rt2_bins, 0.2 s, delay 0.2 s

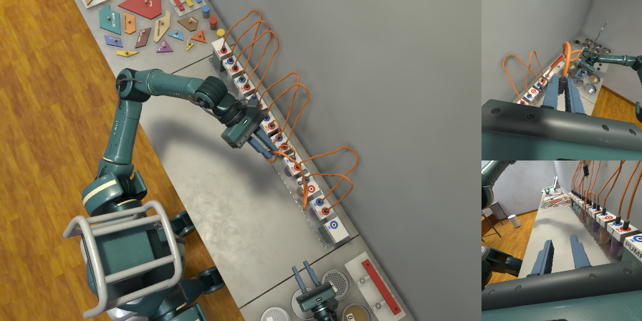R 448 -244 223, 7 99 -15, 100 -7 0, 30. L 469 63 547, 36 -80 -48, -91 -42 0, 12. Base. Camera 235 -139 1429, 17 23 -96, 88 -48 4

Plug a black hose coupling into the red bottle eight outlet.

0 128 128 128 128 128 128 186 128 128 128 128 128 128 254 128 128 128
